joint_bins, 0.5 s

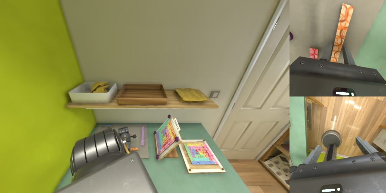R joints 120 41 -107 119 -82 21 167, 459 -279 454, 0 0 -100, 0 -100 0, 110. L joints 3 9 65 86 16 -96 -109, 214 636 32, 1 0 -100, -46 -89 0, 35. Torso joints 925. Base. Head 61 28. Camera 95 80 849, 43 77 -47, 87 -49 0

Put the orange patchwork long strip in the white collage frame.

128 128 128 128 128 128 128 255 128 128 128 126 128 129 128 48 128 128 128 128 128 128
